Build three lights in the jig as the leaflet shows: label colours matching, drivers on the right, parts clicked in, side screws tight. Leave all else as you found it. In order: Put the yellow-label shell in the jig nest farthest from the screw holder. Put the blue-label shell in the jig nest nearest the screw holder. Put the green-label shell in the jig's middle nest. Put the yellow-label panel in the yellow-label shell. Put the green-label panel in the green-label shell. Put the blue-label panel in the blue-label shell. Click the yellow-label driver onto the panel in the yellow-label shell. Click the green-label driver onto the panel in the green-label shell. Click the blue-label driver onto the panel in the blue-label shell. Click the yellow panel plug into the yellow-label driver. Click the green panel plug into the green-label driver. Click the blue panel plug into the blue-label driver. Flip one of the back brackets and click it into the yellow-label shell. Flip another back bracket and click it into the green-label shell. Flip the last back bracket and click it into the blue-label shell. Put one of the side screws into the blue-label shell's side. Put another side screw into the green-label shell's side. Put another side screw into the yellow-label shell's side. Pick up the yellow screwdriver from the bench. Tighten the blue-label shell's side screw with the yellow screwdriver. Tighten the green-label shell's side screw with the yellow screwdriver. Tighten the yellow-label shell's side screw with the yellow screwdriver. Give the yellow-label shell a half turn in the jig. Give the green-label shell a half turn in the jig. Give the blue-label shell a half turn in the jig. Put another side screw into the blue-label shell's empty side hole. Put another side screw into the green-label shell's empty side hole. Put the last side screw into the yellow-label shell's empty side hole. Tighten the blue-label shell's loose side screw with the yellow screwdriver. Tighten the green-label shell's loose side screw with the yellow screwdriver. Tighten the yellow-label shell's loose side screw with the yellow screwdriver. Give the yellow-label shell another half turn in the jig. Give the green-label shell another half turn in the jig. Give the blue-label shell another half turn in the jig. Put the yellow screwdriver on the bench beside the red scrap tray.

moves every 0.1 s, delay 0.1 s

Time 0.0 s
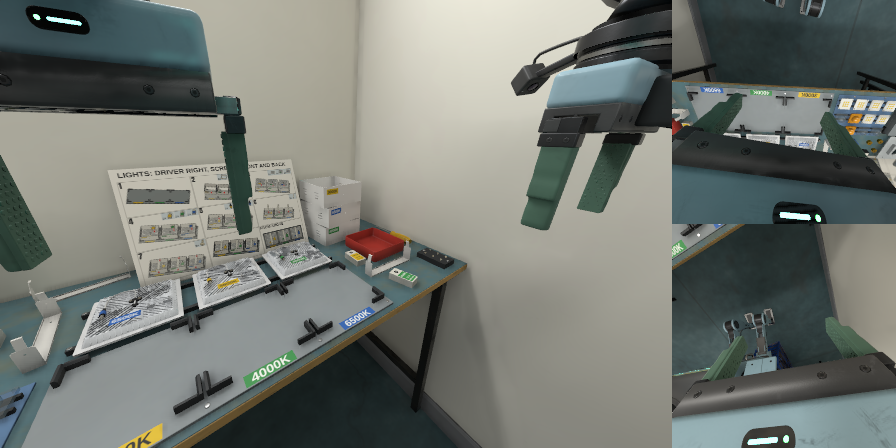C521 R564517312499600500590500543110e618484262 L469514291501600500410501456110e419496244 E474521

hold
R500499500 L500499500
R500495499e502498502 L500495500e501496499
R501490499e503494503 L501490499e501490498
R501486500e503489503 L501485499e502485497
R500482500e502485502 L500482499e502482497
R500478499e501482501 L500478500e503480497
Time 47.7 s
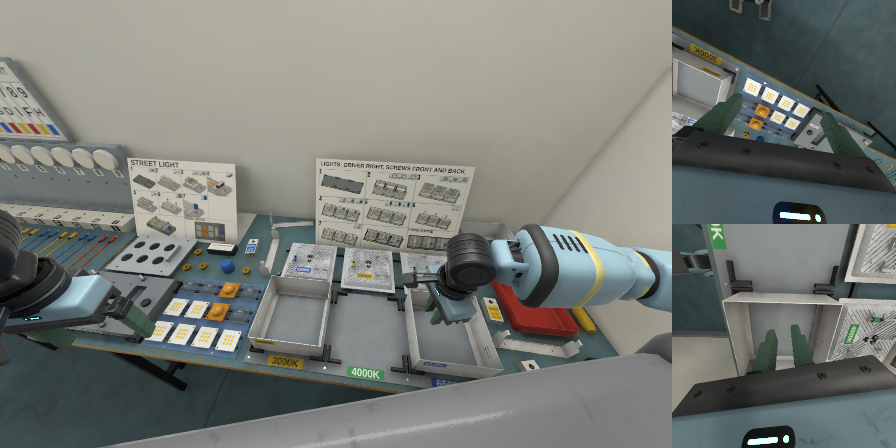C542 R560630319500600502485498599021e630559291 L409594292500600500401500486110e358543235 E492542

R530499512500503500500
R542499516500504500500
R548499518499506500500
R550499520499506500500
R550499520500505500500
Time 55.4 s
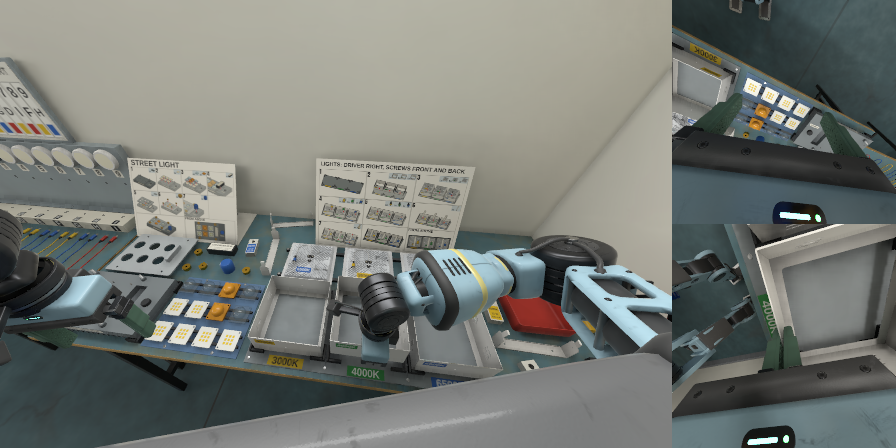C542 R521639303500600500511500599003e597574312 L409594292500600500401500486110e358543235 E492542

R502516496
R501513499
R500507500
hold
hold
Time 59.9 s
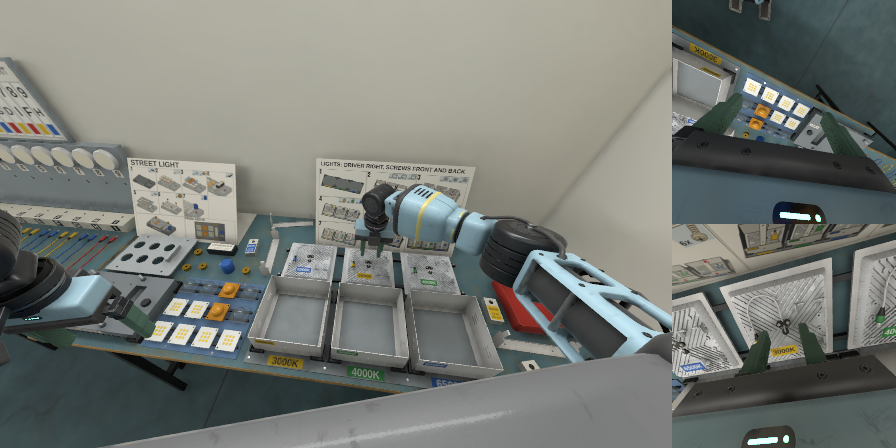C542 R530642376500600500599500488041e579572318 L409594292500600500401500486110e358543235 E492542

hold
hold
hold
hold
hold
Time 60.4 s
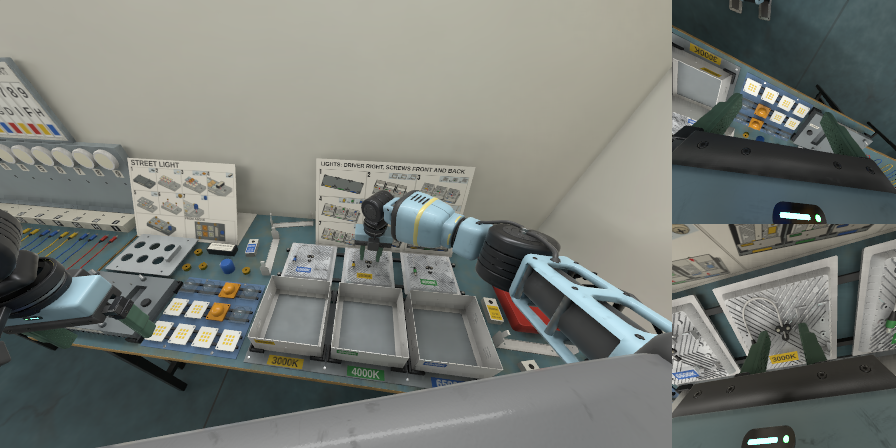C542 R530645376500600500599500489041e578573318 L409594292500600500401500486110e358543235 E492542

R500505499
R499511498
R499513498
R499509500
R500505500
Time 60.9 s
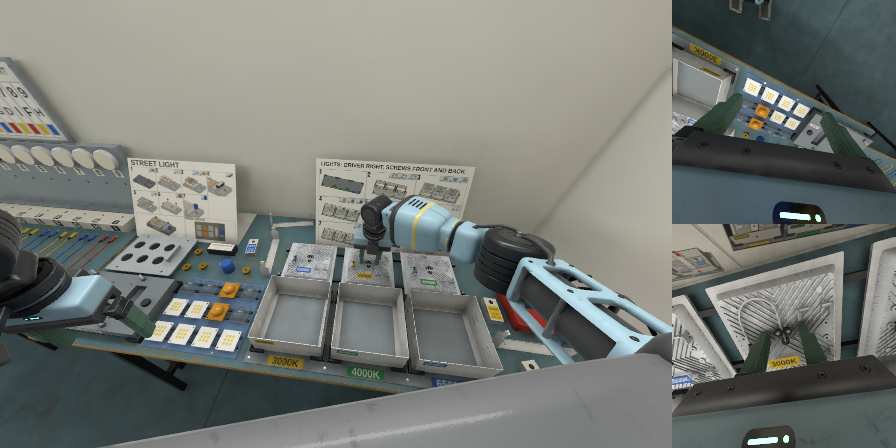C542 R530649376500600500599500489041e577575317 L409594292500600500401500486110e358543235 E492542

hold
hold
R500502500500500501460
hold
hold
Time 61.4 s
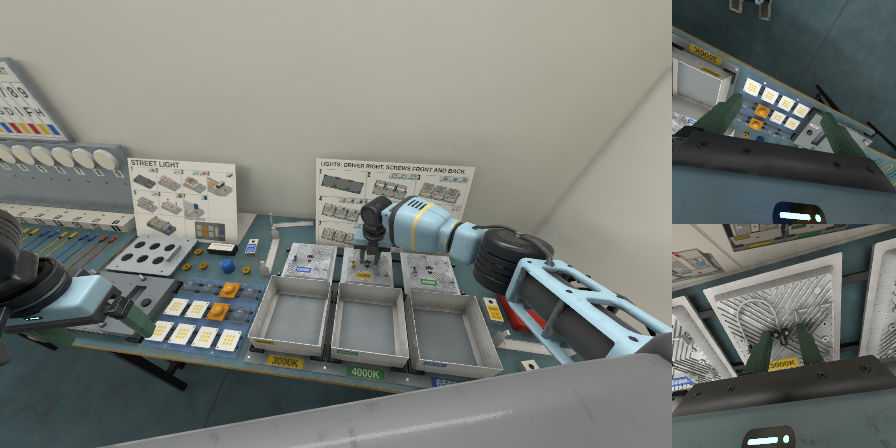C542 R530649376500600501599500489032e577576317 L409595292500600500401500486110e358543235 E492542

hold
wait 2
R501491498
R501478497
R500461497500500500500
R497454493
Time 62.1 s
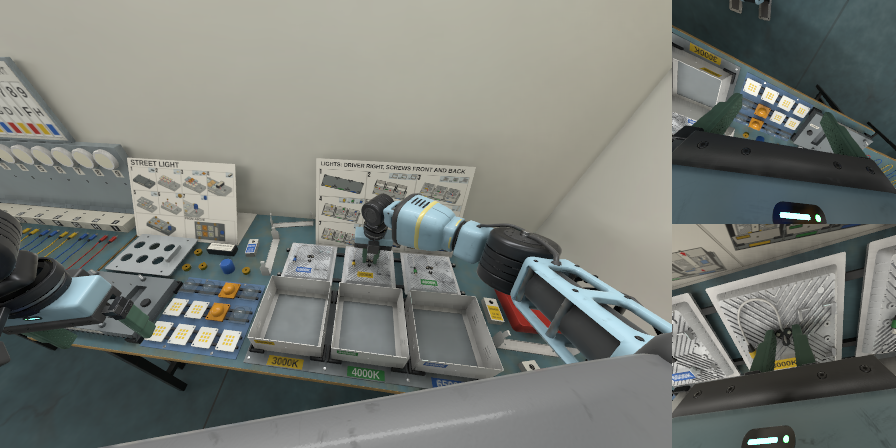C542 R530645375500600501599501489024e580574317 L409594292500600500401500486110e358543235 E492542

R487457488
R477466482499500500500e499485505
R465481478e488492505
R457494475498500501500e479500504
R453500474e474504503
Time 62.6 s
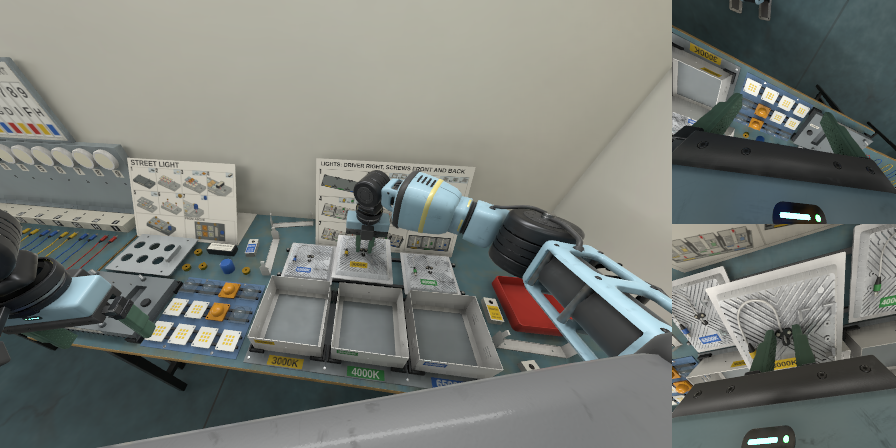C542 R518626366500600500599500489024e579567320 L409594292500600500401500486110e358543235 E492542

R453501474499500501500e472505503
R454501474499500501500e471504502
R454501473498500501500
R453500474
R453501474499500501500
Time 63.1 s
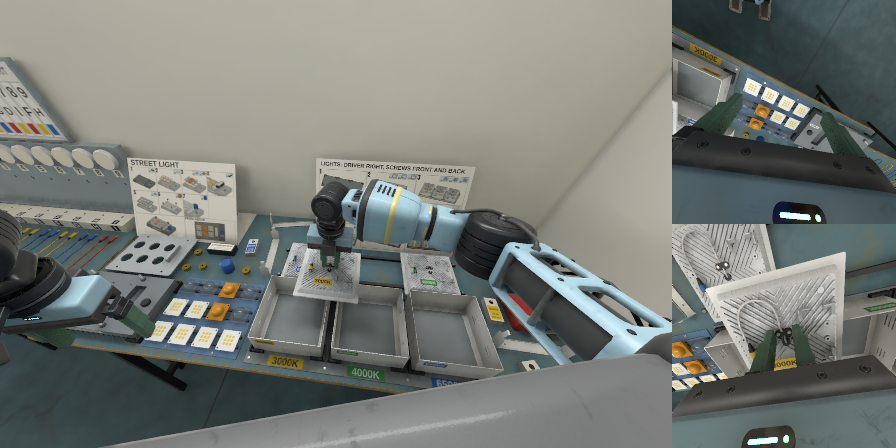C542 R496627353498600497599501488024e566568321 L409594292500600500401500486110e358543235 E492542

R454500474499500501500
R456500475499500501500
R463500479499500501500
R473501484e477498495
R486500492
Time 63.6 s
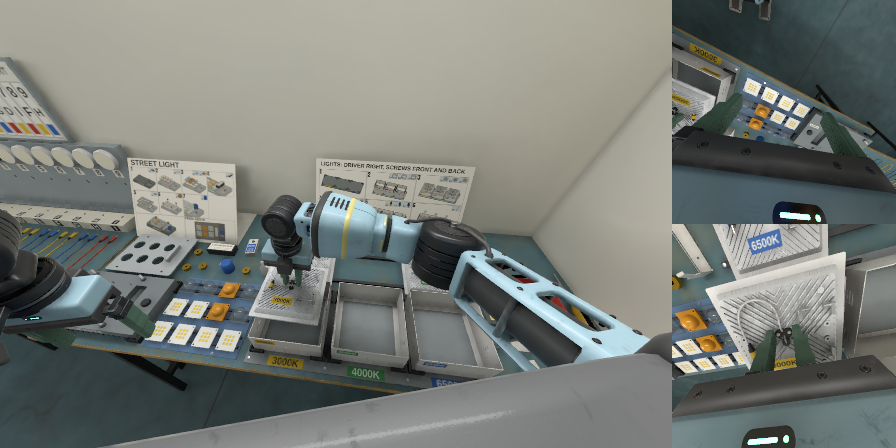C542 R471627339497600496599502488024e545570317 L409594292500600500401500486110e358543235 E492542

hold
R500500500
hold
hold
R506500494498499502500
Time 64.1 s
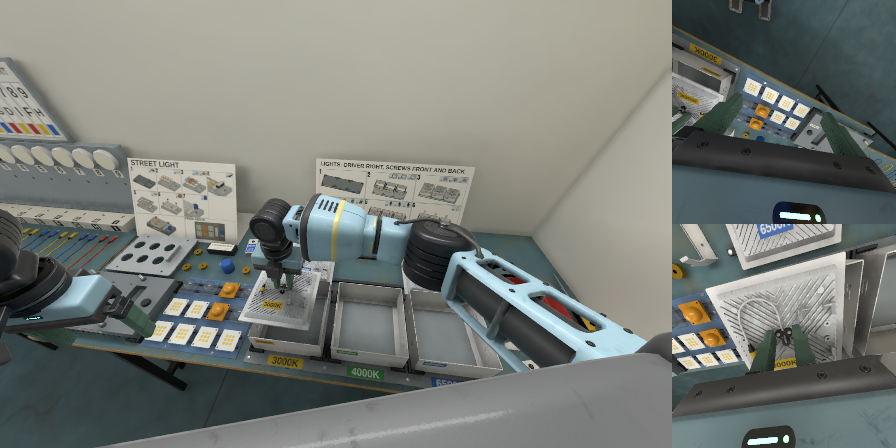C542 R468627338497600496599503488024e544570317 L409595292500600500401500486110e358543235 E492542

R512500488496499503500
R514500487495500504500
R511500489496500503500
R506505493
R502508498499500500500
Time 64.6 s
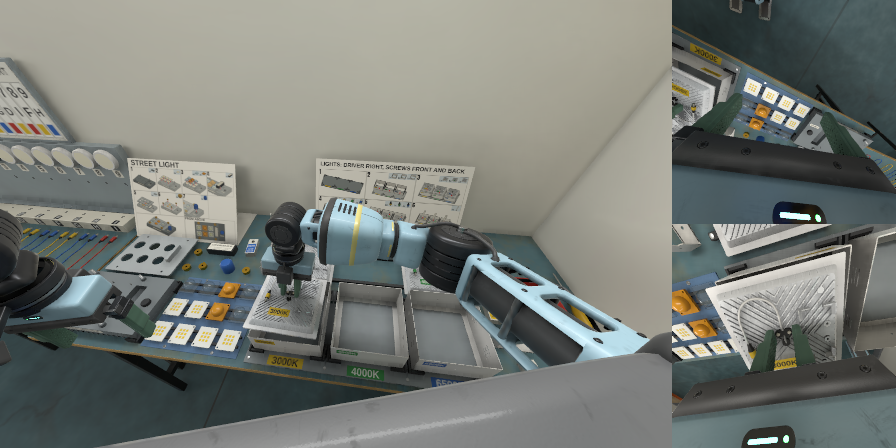C542 R473628333492599490599507489024e552573318 L409594292500600500401500486110e358543235 E492542

R502506501
R504503502
R505502502
R504503502499500499500
R501507502499499497500
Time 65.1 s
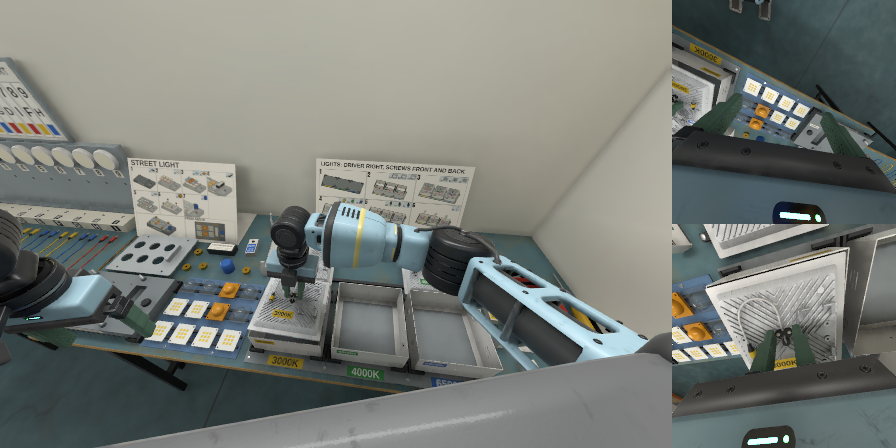C542 R475631333492599489599507489024e554575318 L409594292500600500401500486110e358543235 E492542

R499511502500499494500
R499513501
R499514500
R499516498504500500500
R499517497507500499500
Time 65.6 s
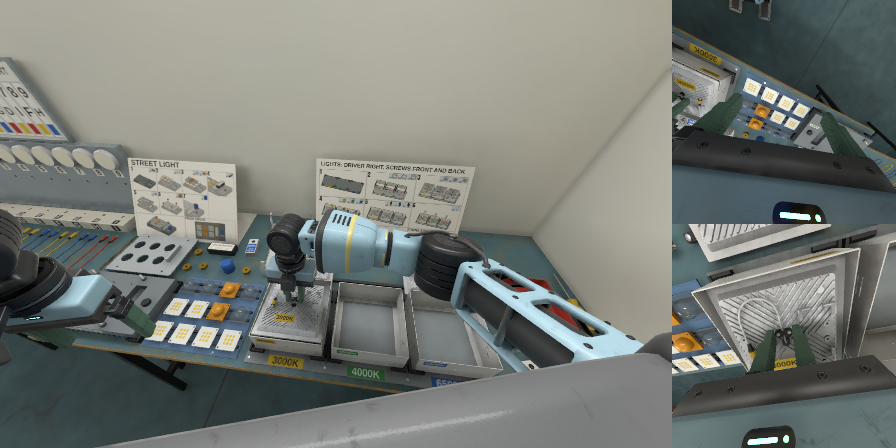C542 R475638334498599489599501489024e550576316 L409595292500600500401500486110e358543235 E492542

R499519497508500499500
R499521498507500499500e500506498
R499519499504500500500e499505498
R500516499
R500511500
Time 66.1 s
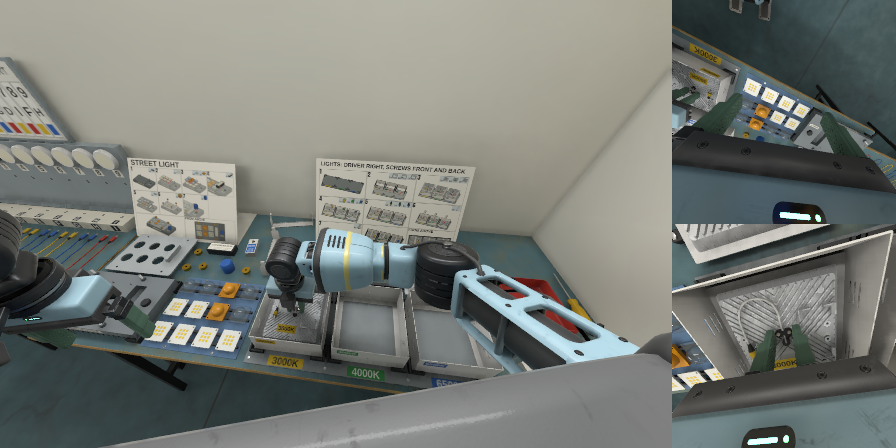C542 R475648333499600500599501490024e549580315 L409594292500600500401500486110e358543235 E492542

R500508499
R500504500
hold
hold
R500500500
R500500500500500500512
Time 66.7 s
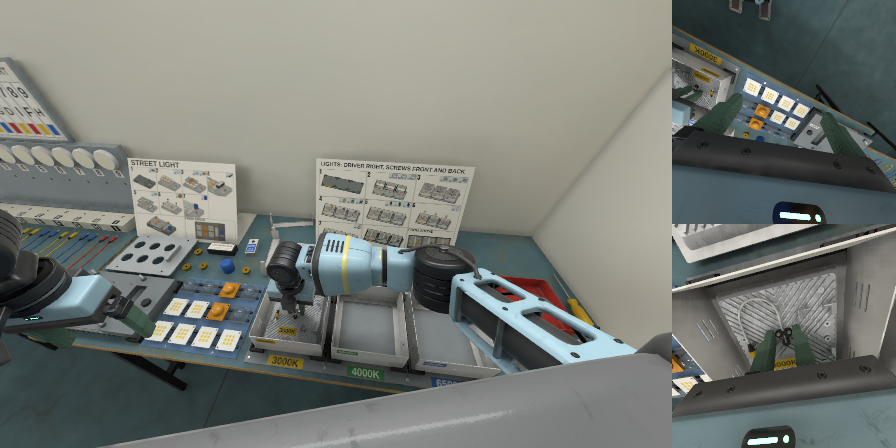C542 R475651333499600500599501490024e549582314 L409594292500600500401500486110e358543235 E492542

hold
hold
hold
R500497500
R500484500
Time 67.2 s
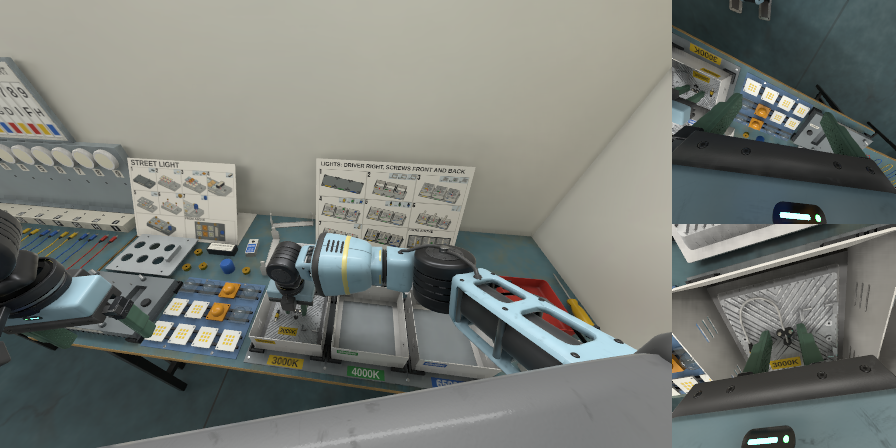C542 R475650333499600500599501490036e549581314 L409594292500600500401500486110e358543235 E492542

R501468501
R504456502
R509454504500500500505e513477511
R525467509e526482510
R541484515e539491507
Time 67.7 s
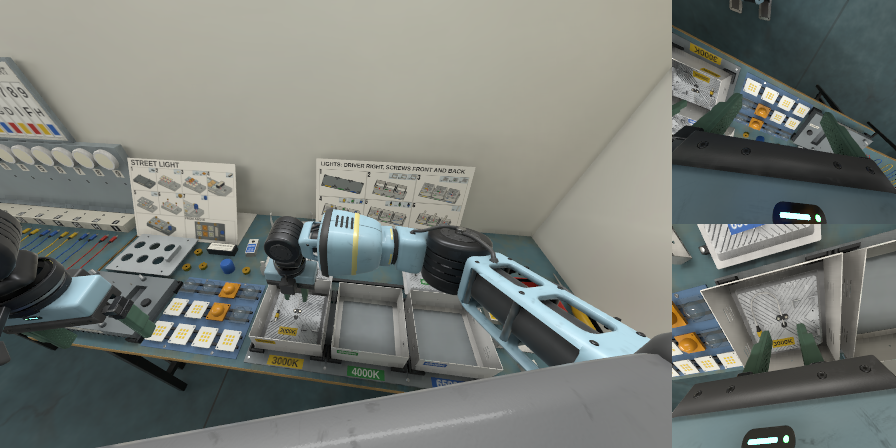C542 R478631334499600501599501490040e553574318 L409594292500600500401500486110e358543235 E492542

R549496518e544496503
R550499519e544497500
R550500518e543496498
R550501518
R550500519
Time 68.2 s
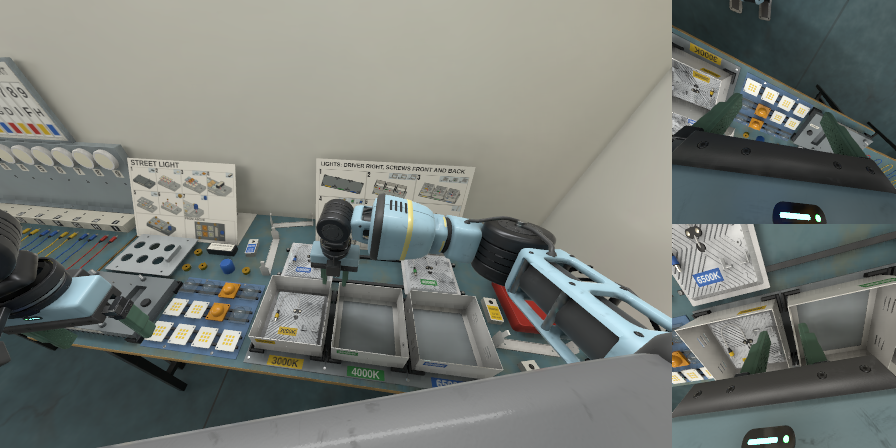C542 R504629343499600500599501489041e576571319 L409594292500600500401500486110e358543235 E492542

R550500518
R550501518
R550501518
R550501518e531492489
R550500519500500499500e529491489
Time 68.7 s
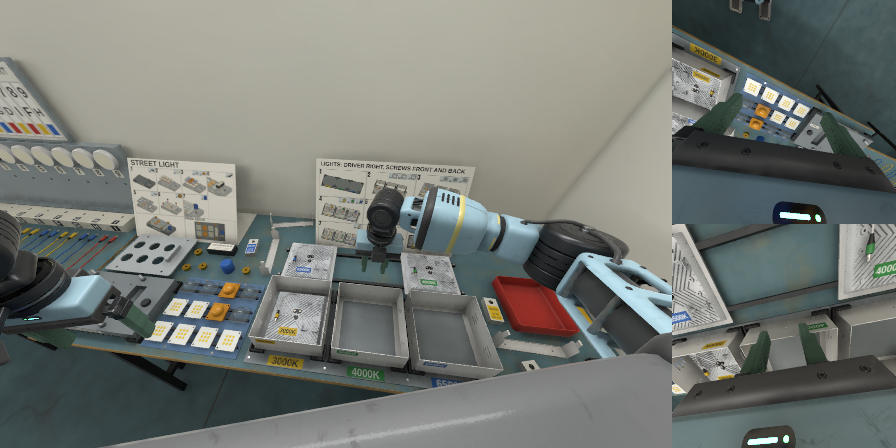C542 R531629353499600500599501489041e596569314 L409594292500600500401500486110e358543235 E492542

R550500519e526492489
R550501518
R550499519
R550500518
R550502518
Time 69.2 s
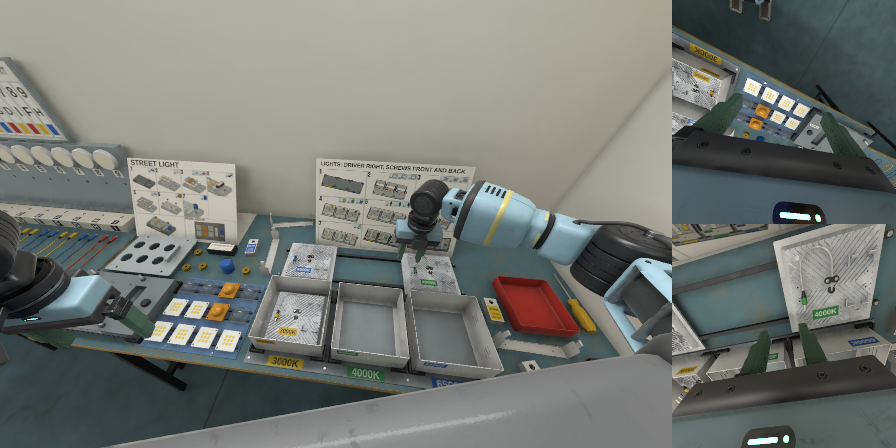C542 R561629364499600500599501489041e612565307 L409594292500600500401500486110e358543235 E492542

R548507517
R539520514
R528534510e498509498
R514537505e494511501
R504530502
